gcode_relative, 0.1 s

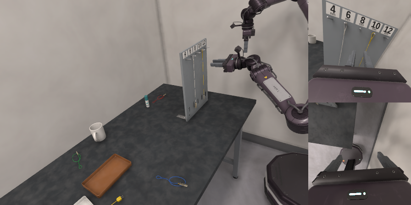R 467 -230 337, 0 0 -100, 0 -100 0, 110. L 625 59 342, 96 -26 -8, -24 -95 22, 24. Base. Camera 458 1138 736, 42 -76 -49, -90 -40 -16

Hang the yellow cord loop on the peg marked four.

T2 G91 G1 X6.3 Y-11.6 Z3.5 A3.2 B-1.8 C-0.4 S23.6
